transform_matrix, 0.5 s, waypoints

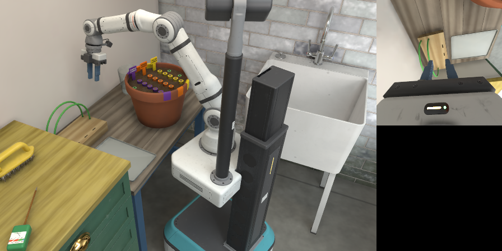R 628 211 301, -4 22 -97, -98 -17 0, 31. Base. Camera -576 920 1046, 52 -60 -61, -75 -67 1
matrix: 0.171 -0.985 -0.036 0.628 -0.960 -0.175 0.220 0.211 -0.223 -0.003 -0.975 0.301; gripper: 0.031
base: 0.000 0.000 0.000

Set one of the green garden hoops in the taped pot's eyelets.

matrix: 0.264 -0.959 -0.100 0.645 -0.894 -0.282 0.349 0.341 -0.363 -0.003 -0.932 0.261
